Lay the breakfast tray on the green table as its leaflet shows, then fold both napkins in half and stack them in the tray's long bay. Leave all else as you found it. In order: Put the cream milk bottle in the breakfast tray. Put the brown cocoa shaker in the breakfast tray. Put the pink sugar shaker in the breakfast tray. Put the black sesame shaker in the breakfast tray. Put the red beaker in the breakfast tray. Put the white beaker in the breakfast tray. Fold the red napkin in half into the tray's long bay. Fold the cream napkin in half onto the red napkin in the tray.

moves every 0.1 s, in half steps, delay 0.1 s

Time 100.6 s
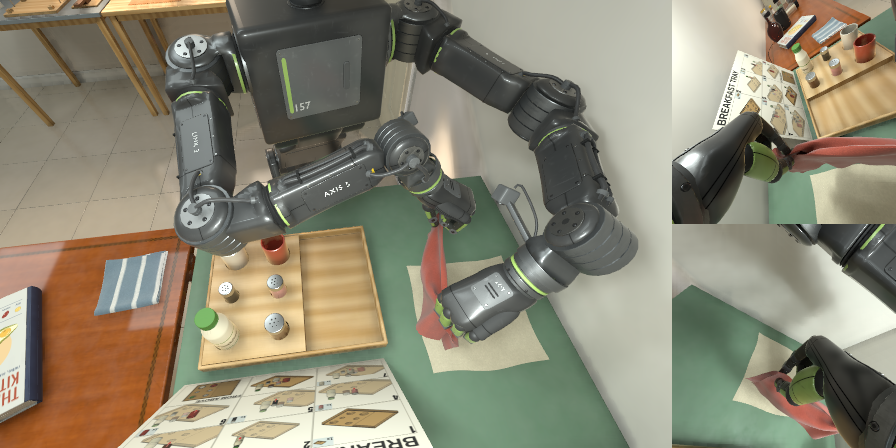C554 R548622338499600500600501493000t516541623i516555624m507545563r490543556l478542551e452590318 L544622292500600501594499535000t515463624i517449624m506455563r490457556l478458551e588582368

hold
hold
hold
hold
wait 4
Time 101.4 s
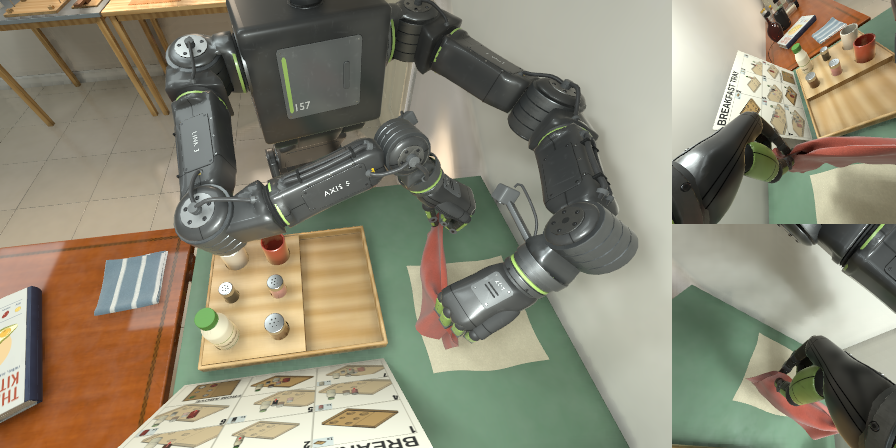C554 R548622338499600500600501493000t516541623i516555624m507545563r490543556l478542551e452590318 L544622292501600501594499535000t515463624i517449624m506455563r490457556l478458551e588582368

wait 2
R482504510500494500500 L485504510500504500500
R463512518499486498500 L474512519498508501500
R451518526500482497500 L464516526498508501500
R444518530502480499500 L459518529500510500500
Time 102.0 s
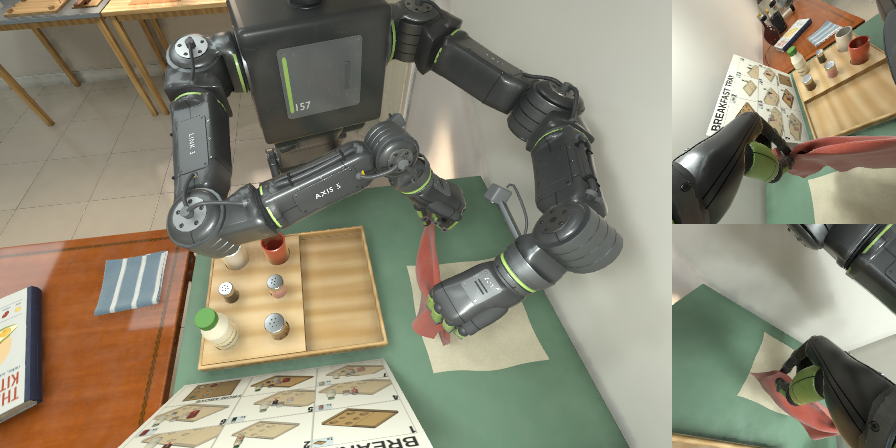C554 R543624341500600499600500499000t516541623i516555624m507545563r490543556l478542551e449592318 L541624294500600500595500532000t515463624i517449624m506455563r490457556l478458551e589583369

R438520535500478500500 L452520536500512500500
R432524537500476500500 L447524540500512500500
R427528538501474502500 L444528540500512500500
R425530538501474502500 L443528538500514500500
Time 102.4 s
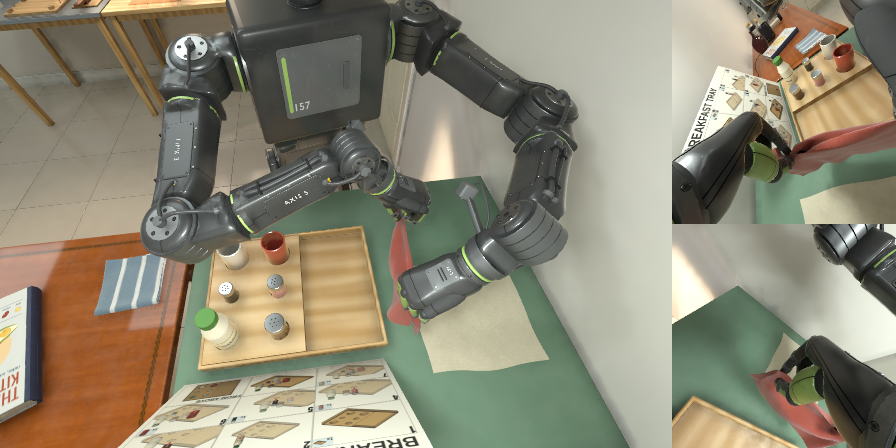C554 R529629348501600500599499516000t516541623i516555624m507545563r490543556l478542551e437596318 L531630302500600500597500524000t515463624i517449624m506455563r490457556l478458551e589587370

R428534533501472502500 L449532533500514500500e489512493
R436536523500472500500 L454536523500514500500e485514492
R442548510500482500500 L455546512
R445560500501490502500 L452558502501504502500
